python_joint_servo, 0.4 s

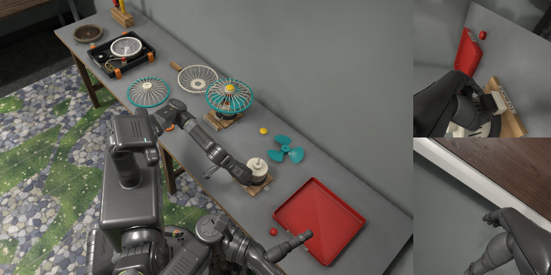R joints 13 132 27 131 -130 81 6, 397 -348 678, 99 3 12, 3 -100 2, 96, tips 15 -12 123, 21 106 124, 4 106 125, -13 107 122, -28 104 102. L joints 36 54 -60 123 23 -57 4, 433 181 61, 42 28 -86, -56 83 0, 17, tips 14 -25 124, 15 -69 125, 6 -45 63, -10 -43 56, -22 -42 51. Torso joints 324. Base. Camera 155 -478 1298, 9 59 -80, 99 -13 1
right.servo_j([0.232, 2.306, 0.477, 2.281, -2.270, 1.421, 0.105])
right.gripper.move(0.096)
right.move_thumb(0.015, -0.012, 0.123)
right.move_index(0.021, 0.106, 0.124)
right.move_middle(0.004, 0.106, 0.125)
right.move_ring(-0.013, 0.107, 0.122)
right.move_little(-0.028, 0.104, 0.102)
left.servo_j([0.625, 0.936, -1.048, 2.155, 0.396, -0.988, 0.067])
left.gripper.move(0.017)
left.move_thumb(0.014, -0.025, 0.124)
left.move_index(0.015, -0.069, 0.125)
left.move_middle(0.006, -0.045, 0.063)
left.move_ring(-0.010, -0.043, 0.056)
left.move_little(-0.022, -0.042, 0.051)
torso.move(0.324)
base.move(0.000, 0.000, 0.000)

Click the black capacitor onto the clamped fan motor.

right.servo_j([0.227, 2.309, 0.478, 2.276, -2.270, 1.419, 0.107])
left.servo_j([0.595, 0.932, -1.059, 2.123, 0.370, -0.950, 0.068])
left.gripper.move(0.001)
left.move_thumb(0.021, -0.067, 0.104)
left.move_index(0.022, -0.027, 0.103)
left.move_little(-0.022, -0.041, 0.051)
